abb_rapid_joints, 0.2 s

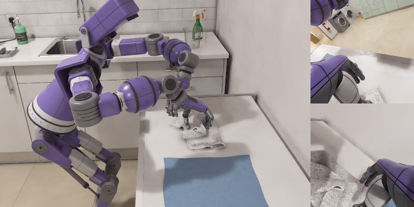R joints 137 82 -98 113 74 -57 30, 534 -353 90, 9 0 -100, 99 9 9, 51, tips 15 14 125, 21 80 125, 4 80 125, -12 81 122. L joints 131 -7 -94 61 -52 71 120, 458 -198 77, 2 5 -100, 54 84 5, 49, tips 15 -15 124, 21 -79 125, 4 -79 125, -12 -80 121. Torso joints 332. Camera 375 -1399 712, 0 89 -45, 100 -2 -3
T_ROB_R: MoveAbsJ [137.1,82.2,-98.2,112.5,74.1,-57.2,30.3], vmax, fine, tool0;
T_ROB_R: g_MoveTo 51.3;
T_ROB_R: Set_thumb [15.1,13.9,124.6];
T_ROB_R: Set_index [21.1,80.1,125.4];
T_ROB_R: Set_middle [4.3,80.2,125.2];
T_ROB_R: Set_ring [-12.4,81.1,121.8];
T_ROB_L: MoveAbsJ [130.6,-6.6,-94.1,61.4,-51.6,71.2,119.6], vmax, fine, tool0;
T_ROB_L: g_MoveTo 49.2;
T_ROB_L: Set_thumb [15.2,-14.7,124.3];
T_ROB_L: Set_index [21.3,-78.8,125.0];
T_ROB_L: Set_middle [4.0,-78.9,125.2];
T_ROB_L: Set_ring [-12.4,-79.9,121.3];
Set_torso [332.1];

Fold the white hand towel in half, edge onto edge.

T_ROB_R: MoveAbsJ [137.0,82.3,-98.2,112.5,74.1,-57.2,30.2], vmax, fine, tool0;
T_ROB_R: g_MoveTo 51.6;
T_ROB_R: Set_thumb [15.2,13.6,124.6];
T_ROB_R: Set_index [21.1,80.3,125.5];
T_ROB_R: Set_middle [4.4,80.3,125.2];
T_ROB_R: Set_ring [-12.4,81.3,121.8];
T_ROB_L: MoveAbsJ [130.7,-6.4,-94.2,61.9,-51.9,70.5,119.9], vmax, fine, tool0;
T_ROB_L: g_MoveTo 49.0;
T_ROB_L: Set_thumb [15.2,-14.8,124.3];
T_ROB_L: Set_index [21.3,-78.7,125.0];
T_ROB_L: Set_middle [4.0,-78.8,125.2];
T_ROB_L: Set_ring [-12.4,-80.4,121.3];
